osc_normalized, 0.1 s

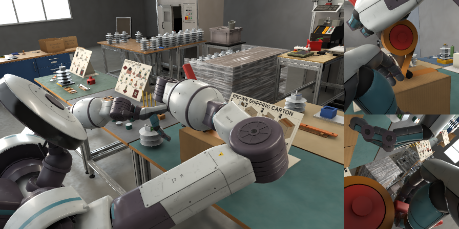R 804 119 419, 100 -2 1, 2 92 -40, 17, tips 20 40 153, 33 75 154, 10 80 154. L 681 110 257, 29 -63 -72, -86 16 -48, 70, tips 21 -13 153, 30 -103 155, 6 -103 154. Base. Camera 26 -706 796, 57 72 -41, 77 -64 -5

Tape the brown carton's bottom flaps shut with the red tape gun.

[-0.003, 0.036, 0.001, 0.000, 0.000, 0.000, 0.98, 0.000, 0.000, 0.000, 0.000, 0.000, 0.000, 0.000, 0.000, 0.000, 0.007, -0.007, -0.024, 0.020, -0.110, 0.012, -0.17, 0.000, 0.000, 0.000, 0.000, 0.000, 0.000, 0.000, 0.000, 0.000, 0.000, 0.000, 0.000]
